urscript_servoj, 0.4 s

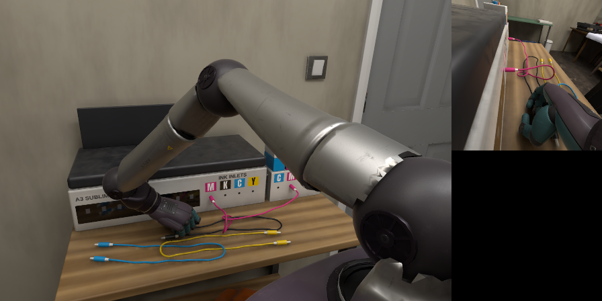R joints -3 78 29 63 110 -84 9, 624 31 800, 37 -27 -89, -60 -80 0, 5, tips 18 33 107, 18 61 108, 6 44 74, -10 40 66, -21 39 60. Torso joints 726. Base. Camera -62 277 1296, 82 -45 -35, -48 -88 2
servoj([-0.0596, 1.3636, 0.5102, 1.1041, 1.9166, -1.4597, 0.1553])
rq_move(243)
set_thumb([0.018, 0.033, 0.107])
set_index([0.018, 0.061, 0.108])
set_middle([0.006, 0.044, 0.074])
set_ring([-0.010, 0.040, 0.066])
set_little([-0.021, 0.039, 0.060])
set_torso([0.726])
set_base([0.000, 0.000, 0.0000])

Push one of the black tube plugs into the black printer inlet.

servoj([-0.0367, 1.2877, 0.5153, 1.2084, 1.8747, -1.4205, 0.1062])
rq_move(229)
set_thumb([0.018, 0.029, 0.107])
set_index([0.018, 0.065, 0.108])
set_little([-0.021, 0.039, 0.059])
set_base([0.000, 0.000, 0.0002])
